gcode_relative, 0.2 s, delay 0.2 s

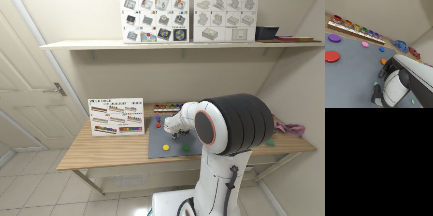R 548 -19 28, 1 0 -100, 73 -68 1, 13, tips 25 42 155, 25 91 157, 9 61 105, -14 57 93, -30 56 85. Base. Camera 27 149 736, 77 -7 -63, -9 -100 0

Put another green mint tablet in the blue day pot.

G91 G1 X0.0 Y0.0 Z0.0 A0.0 B0.0 C0.0 S12.7
